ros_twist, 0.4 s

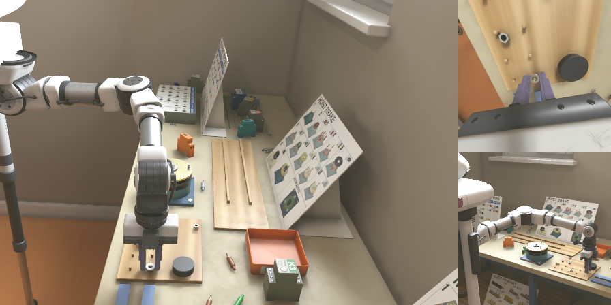R 654 -450 30, 0 0 -100, 100 3 0, 20. Base. Camera 692 -1167 684, 13 88 -45, 99 -9 11

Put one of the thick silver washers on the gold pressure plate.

twist: {linear: {x: 0.001, y: 0.024, z: 0.128}, angular: {x: 0.00, y: 0.00, z: 0.00}}
gripper: {position: 0.018}
cmd_vel: {linear: {x: 0.000, y: 0.000}, angular: {z: 0.000}}
